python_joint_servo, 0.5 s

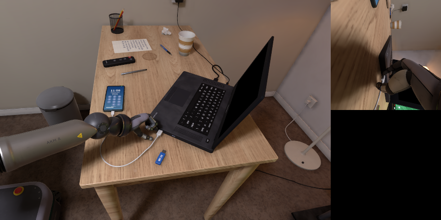R joints 104 6 52 46 -81 -17 -11, 757 13 16, 60 -19 -78, 56 79 24, 14, tips 12 22 104, 12 60 106, 5 37 63, -8 34 55. Torso joints 555. Camera 698 -376 522, 17 69 -71, 98 -17 7
arm.servo_j([1.821, 0.100, 0.912, 0.799, -1.413, -0.297, -0.186])
arm.gripper.move(0.014)
arm.move_thumb(0.012, 0.022, 0.104)
arm.move_index(0.012, 0.060, 0.106)
arm.move_middle(0.005, 0.037, 0.063)
arm.move_ring(-0.008, 0.034, 0.055)
torso.move(0.555)

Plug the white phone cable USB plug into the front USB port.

arm.servo_j([1.876, 0.132, 0.896, 0.867, -1.414, -0.309, -0.154])
arm.gripper.move(0.080)
arm.move_thumb(0.023, -0.033, 0.091)
arm.move_index(0.015, 0.108, 0.092)
arm.move_middle(0.005, 0.037, 0.062)
